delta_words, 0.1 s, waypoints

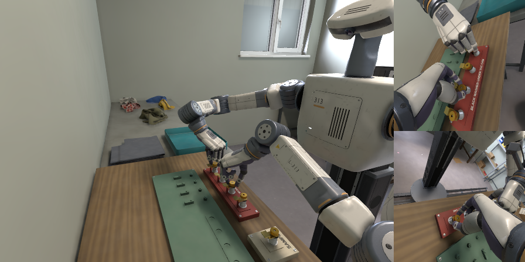R 73 395 708, 0 100 0, 88 0 -47, 7, tips 15 32 125, 15 64 125, 6 44 74, -10 40 66, -21 39 59. L 121 394 577, 0 100 0, 89 0 -46, 7, tips 15 -31 125, 15 -63 126, 6 -44 74, -10 -40 66, -21 -39 60. Base. Camera 457, 0 35 94, 100 0 0

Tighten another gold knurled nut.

R near 1 cw 6 close 4t500503499i500497500m500500499r500500499l500500499 L right 0 cw 6 close 7t500497500i500505499m500500500r500500500l499499499 B500500500
